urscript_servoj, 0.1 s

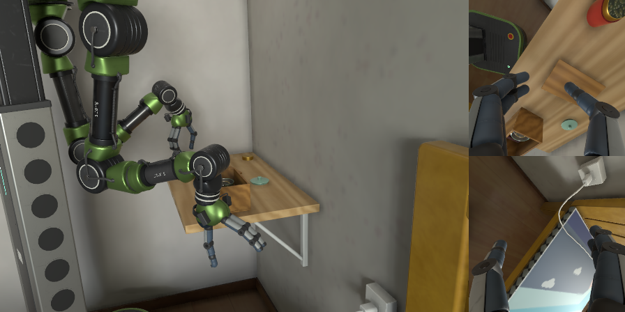R joints 65 -22 127 0 -115 0, 202 -484 22, 22 -45 -86, 36 -79 50, 126, tips 0 -75 146, 12 74 147, -12 74 147. L joints -20 -1 127 -18 -90 -156, 462 118 131, 1 0 -100, 98 17 1, 55, tips 0 37 145, 12 -35 147, -12 -35 147. Torso joints 576. Base. Camera -341 -1156 515, 61 74 -27, 76 -65 -5
servoj([1.1408, -0.3793, 2.2225, 0.0055, -2.0111, -0.0021]) # right
rq_move(0) # right
set_thumb([0.000, -0.075, 0.146]) # right
set_index([0.012, 0.074, 0.147]) # right
set_middle([-0.012, 0.074, 0.147]) # right
servoj([-0.3428, -0.0165, 2.2193, -0.3204, -1.5660, -2.7263]) # left
rq_move(143) # left
set_thumb([0.000, 0.037, 0.145]) # left
set_index([0.012, -0.035, 0.147]) # left
set_middle([-0.012, -0.035, 0.147]) # left
set_torso([0.576])
set_base([0.000, 0.000, 0.0000])

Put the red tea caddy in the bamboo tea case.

servoj([1.1441, -0.3742, 2.2160, 0.0052, -2.0111, -0.0054]) # right
servoj([-0.3496, -0.0138, 2.2176, -0.3250, -1.5694, -2.7225]) # left
rq_move(142) # left
set_index([0.012, -0.036, 0.147]) # left
set_middle([-0.012, -0.036, 0.147]) # left
set_base([0.028, 0.047, -0.0017])
